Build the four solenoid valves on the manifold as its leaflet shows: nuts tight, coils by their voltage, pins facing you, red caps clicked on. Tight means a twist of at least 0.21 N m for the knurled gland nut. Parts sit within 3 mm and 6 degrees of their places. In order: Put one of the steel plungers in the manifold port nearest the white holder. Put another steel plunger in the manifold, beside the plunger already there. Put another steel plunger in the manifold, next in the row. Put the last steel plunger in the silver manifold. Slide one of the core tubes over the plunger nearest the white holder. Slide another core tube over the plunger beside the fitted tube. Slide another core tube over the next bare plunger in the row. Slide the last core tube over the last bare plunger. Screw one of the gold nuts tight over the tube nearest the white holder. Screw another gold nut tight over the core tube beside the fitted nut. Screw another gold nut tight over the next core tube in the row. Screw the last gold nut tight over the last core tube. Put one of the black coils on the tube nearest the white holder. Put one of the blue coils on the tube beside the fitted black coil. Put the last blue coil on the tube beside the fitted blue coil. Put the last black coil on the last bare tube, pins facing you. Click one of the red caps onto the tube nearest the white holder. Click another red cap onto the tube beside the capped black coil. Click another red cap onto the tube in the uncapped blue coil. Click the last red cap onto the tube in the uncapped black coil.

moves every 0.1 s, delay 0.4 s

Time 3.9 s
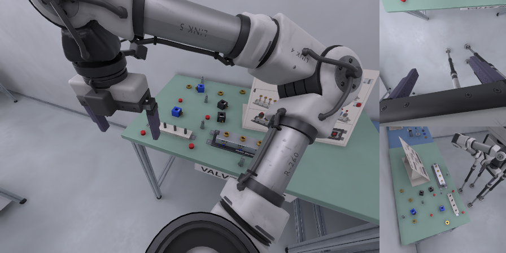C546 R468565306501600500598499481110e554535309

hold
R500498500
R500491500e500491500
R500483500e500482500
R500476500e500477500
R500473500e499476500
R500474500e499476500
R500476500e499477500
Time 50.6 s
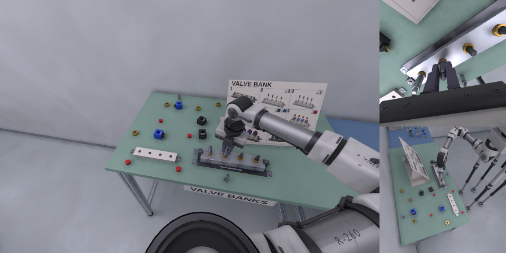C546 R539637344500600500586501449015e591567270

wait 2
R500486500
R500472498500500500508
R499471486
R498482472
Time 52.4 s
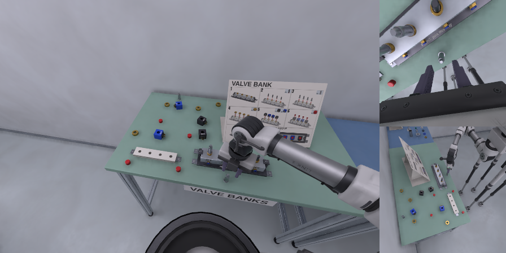C546 R538636319499600500586501449040e593565248

R500517500
R500505500500500499500
R500500500
R500500500500500500469
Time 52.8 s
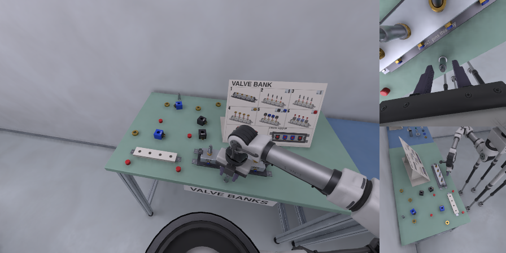C546 R537647320499600500586501449040e594570251

hold
hold
hold
hold
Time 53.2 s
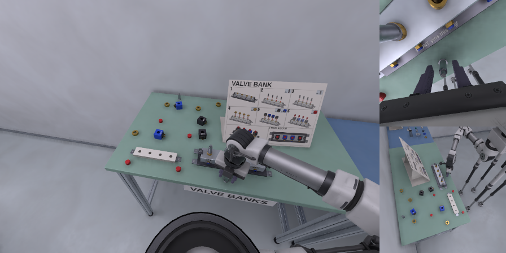C546 R537650320500600500586500450040e594572252

hold
hold
hold
hold
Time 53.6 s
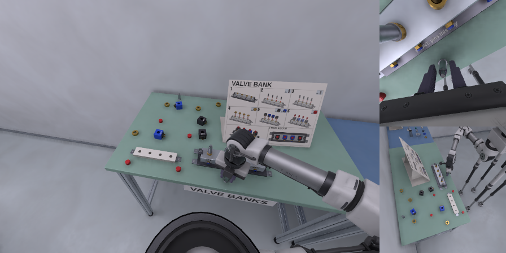C546 R537650320500600500586500449022e594572252

R500500500500500500504
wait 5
R503484503e500495497
R507467507e499488496
R515457514e498480497
R522456522
R527462530
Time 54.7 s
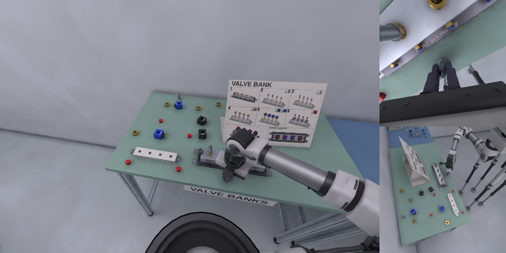C546 R537650320500600500586500450015e594572252

R528471534
R525487532
R519500526
R511504514
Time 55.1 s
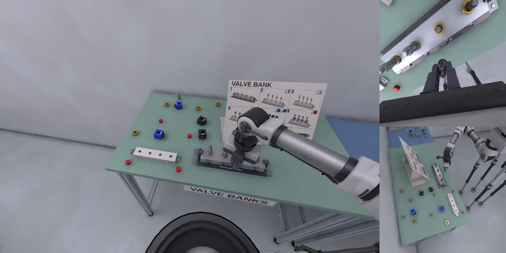C546 R545632327500600500586500449015e593565251

R504501505
hold
R500500500
R500502500
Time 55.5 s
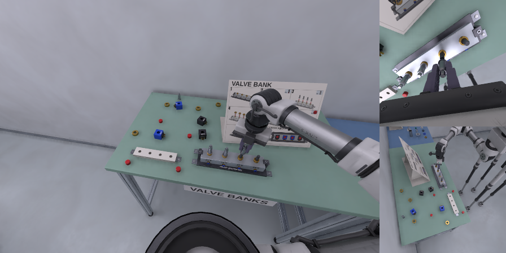C546 R554628340500600500586500449015e592563257

R500507500
R499512500
R499515500
R499515500
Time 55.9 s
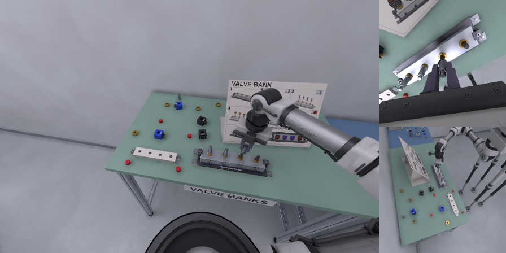C546 R555628340500600500586500449015e592563258

R499514500
R500513499
R500508500
R500503500
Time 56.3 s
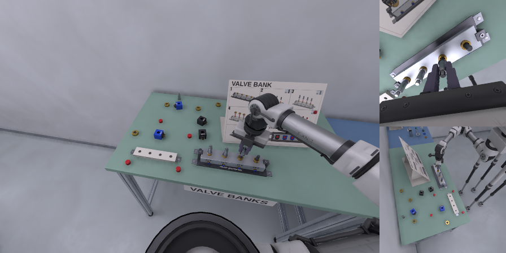C546 R555633340500600500586500449015e592566258

hold
hold
R500500500500500500517
hold
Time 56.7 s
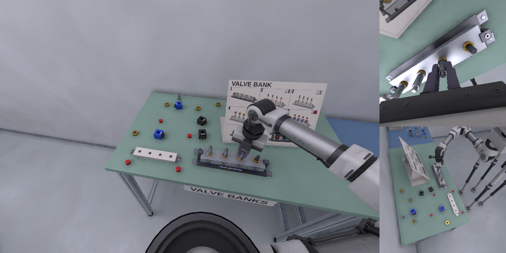C546 R554637340500600500586500449015e593568259

hold
hold
hold
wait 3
R500484500
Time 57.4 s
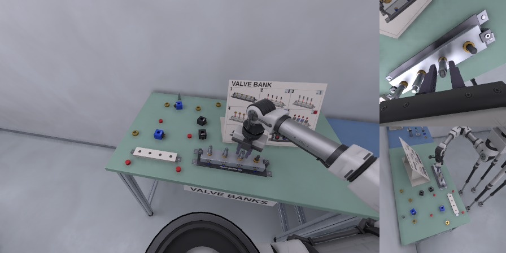C546 R554637340500600500586500449032e593568259

R500469500
R500462500
R500465499
R500478500
hold
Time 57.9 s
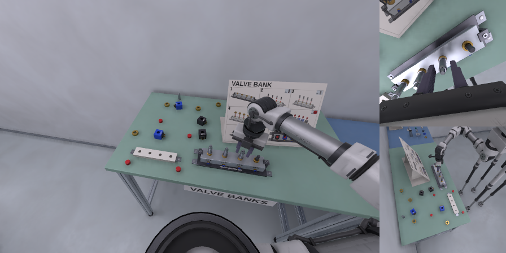C546 R554633340500600500586500449032e593567258

hold
hold
hold
hold
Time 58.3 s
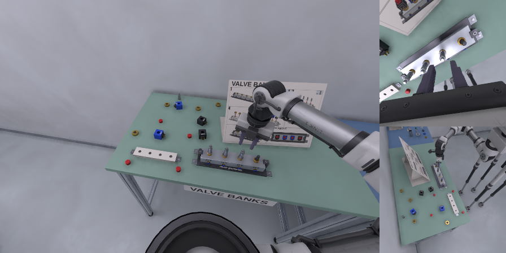C546 R554621340500600500586500449032e592560257

B502503500
B505509500
B508517500
B511524500
B515529500
B518533500
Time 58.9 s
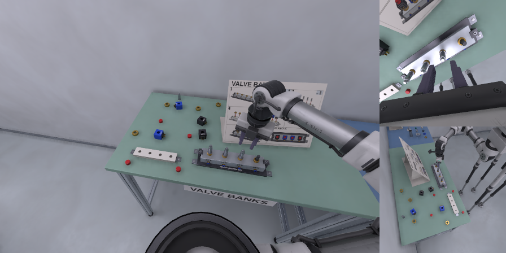C546 R554622340500600500586500449032e591560258

B519537500
B520540500
B521541500
B521541500
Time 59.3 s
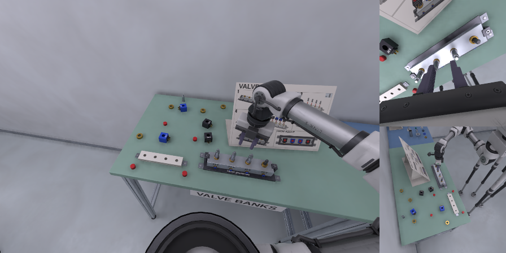C546 R554621340500600500586500449032e592560258

B520540501
B519537501
B517534500
B515529500
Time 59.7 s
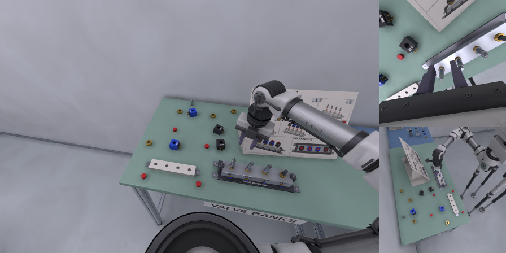C546 R554621340500600500586500449032e592560258

B512524500
B509517500
B505511500
hold
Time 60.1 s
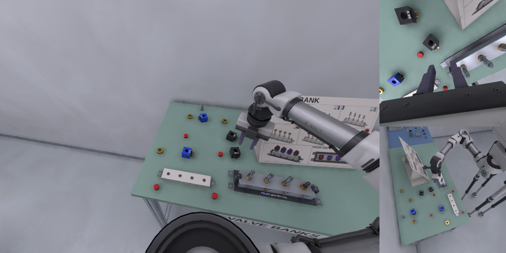C546 R554622340500600500586500449032e592560258

hold
hold
hold
hold
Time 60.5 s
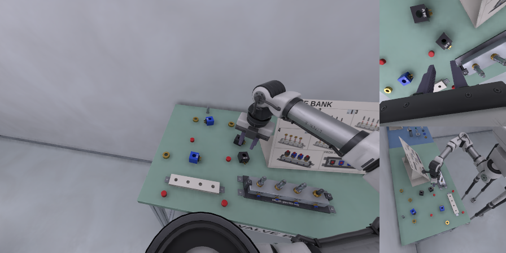C546 R554622340500600500586500449032e592560257

R493503519501498500508
R487507539501495499500
R482510554501493499500
R479511560502493499500
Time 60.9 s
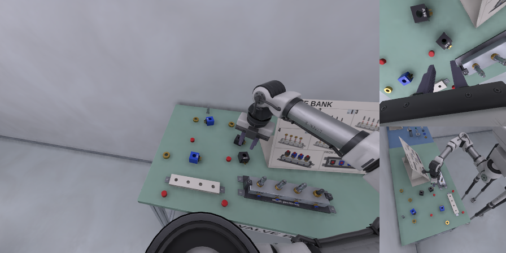C546 R554622340500600500586500449032e592560258

R479511563503493499500
R479511563503492499500
R479512563503492499500
R479512564503492498500
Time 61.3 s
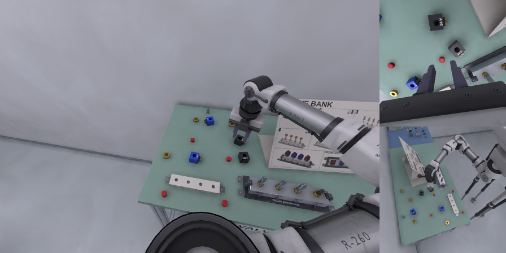C546 R550624354501600501589500455036e589562272

R479512564504492499500
R479511564504492499500
R481512563503493499500
R483512561503493499500
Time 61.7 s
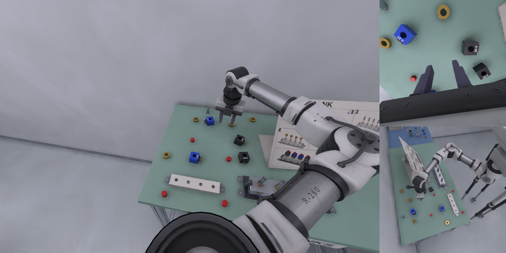C546 R541628380502600504594500465040e579566296

R486511552503495499500
R490508541503496499500
R495504523
hold
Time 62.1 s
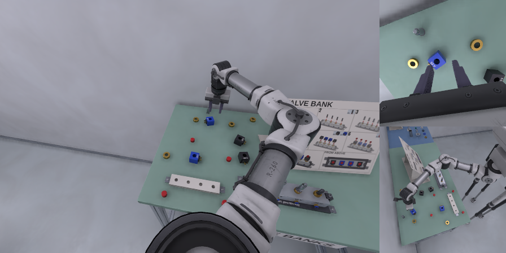C546 R532633408502600508597500476040e561572317

hold
hold
hold
hold
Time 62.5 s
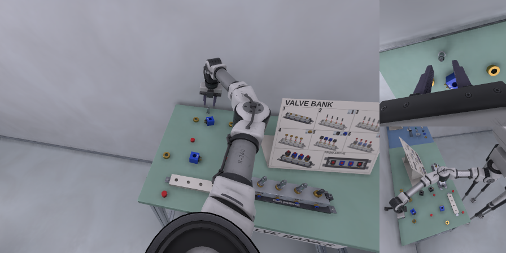C546 R528636425502599511598500482040e543576329

R501508505
R500517510
R499523508
R500524503
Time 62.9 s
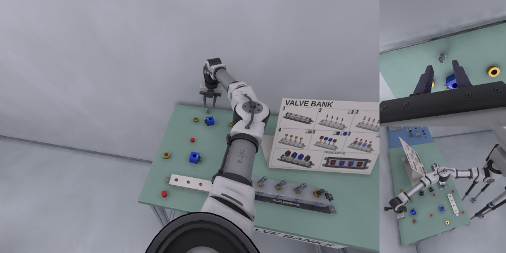C546 R528636425503599512598500482040e543576329

R501522500500500500500
R500519500
R499511500
R500504500
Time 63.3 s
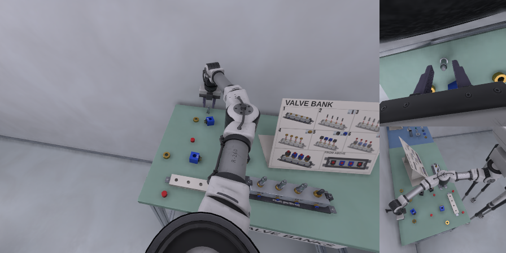C546 R528643428503599512598500482040e538580331

hold
R500500500500500500469
hold
hold
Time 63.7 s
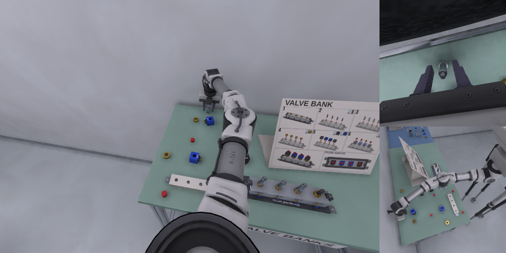C546 R528650428502599512598500482040e537583332

hold
hold
hold
hold
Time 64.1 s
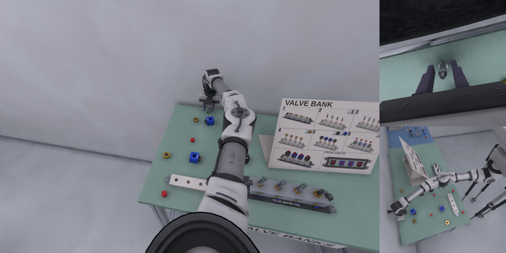C546 R528650428503599512598500482027e537584332

hold
R502484491500501500504
R504469480500503500500
R509462464500505500500
R513465452500506501500
R519469447500507501500
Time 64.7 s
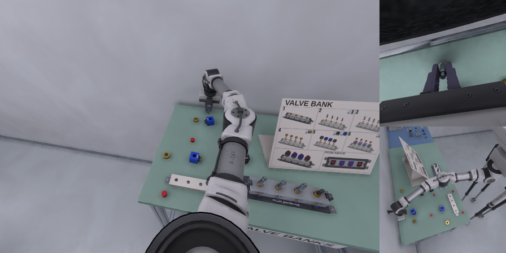C546 R528650428503599512598500482015e537584332

R524473446499508501500
R526478444499508500500
R527482443499508500500
R528486443499508500500
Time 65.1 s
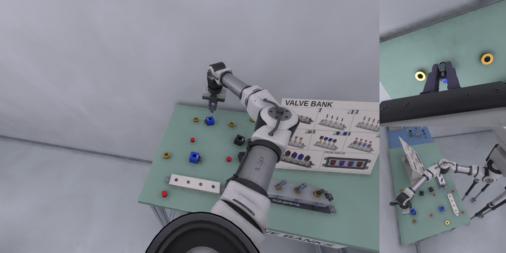C546 R532635411503599513597500474015e557574321

R529487443499509500500
R529488443499509500500
R530488443499508500500
R531488443499508500500
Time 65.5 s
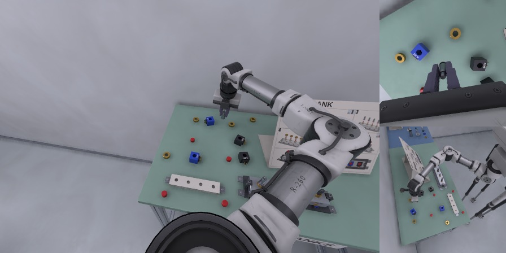C546 R543627388505599512593500463015e575566301

R533489444499508500500
R536491446500508500500
R539492448500509500500
R543493451499509500500
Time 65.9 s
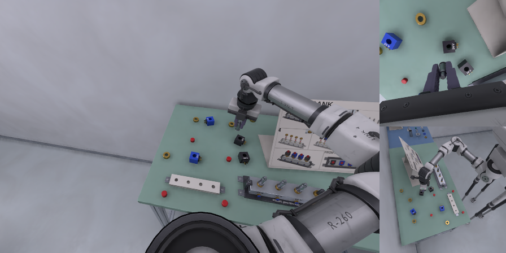C546 R555622364506599511588500452015e587561278

R546496454499508500500
R549499458500508500500
R551502460500508500500
R552505462499508500500
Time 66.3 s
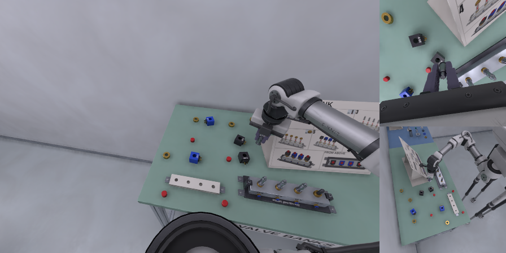C546 R571618342508599510581500442015e591558252

R552508462499508500500
R549512461500508500500
R544516460500508500500
R533518465500507499500
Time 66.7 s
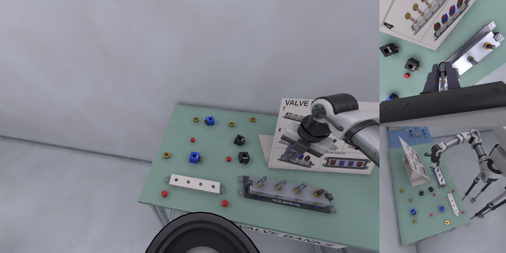C546 R591618324508599509574500433015e590559230

R523516473500505499500
R511510485
R504503495
hold
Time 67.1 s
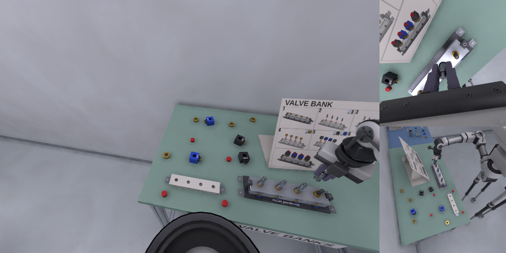C546 R611624308509599508566500425015e587563216

hold
R500502502
R500505502
R500512502
R500517501
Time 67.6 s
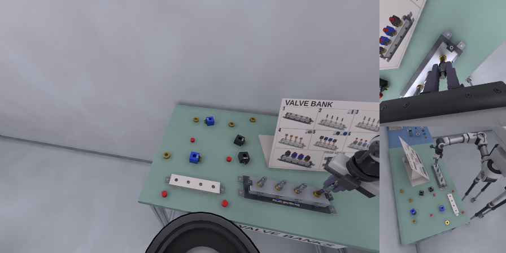C546 R616627302510599508563500423015e585566211

R500520500e502513501
R500518500e502514501
R500512500e501507501
Re500501500
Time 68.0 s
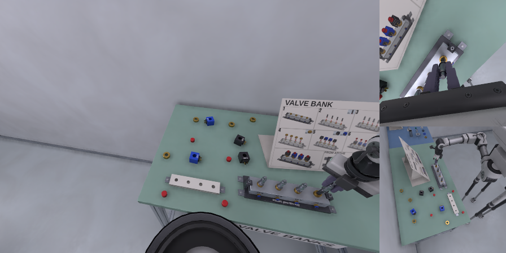C546 R616630303510599508563500423015e586567211

hold
hold
hold
R500500500500500500517
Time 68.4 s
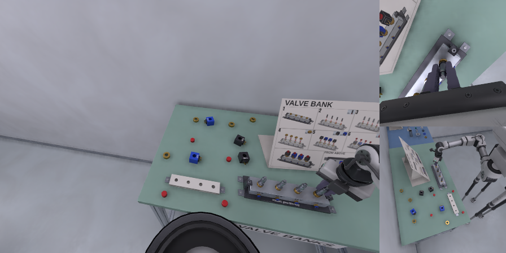C546 R616637303510599508563500423015e586571212

hold
hold
hold
hold
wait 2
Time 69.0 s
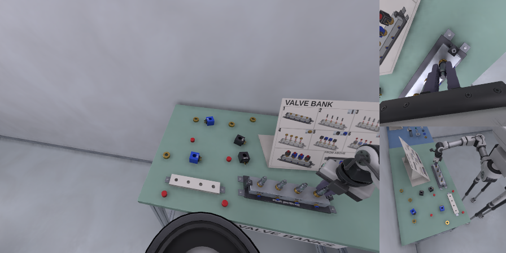C546 R616637303510599508563500423015e586571212

hold
R500485500
R498470501500500500522
R487464505499500501500
R472467511
